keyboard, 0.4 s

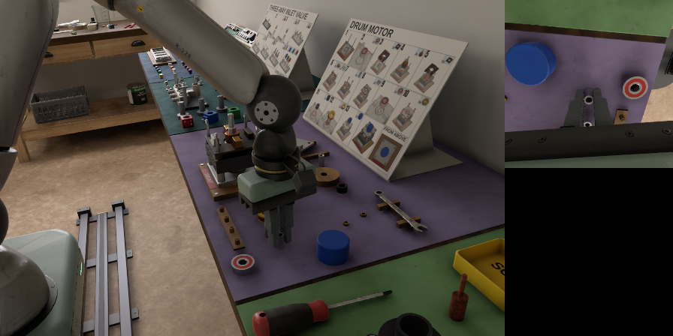R 16 407 541, 0 100 0, -89 0 -46, 11. Camera 442, -3 46 89, 100 7 0

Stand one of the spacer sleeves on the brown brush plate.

> a9 r49 w79 x11
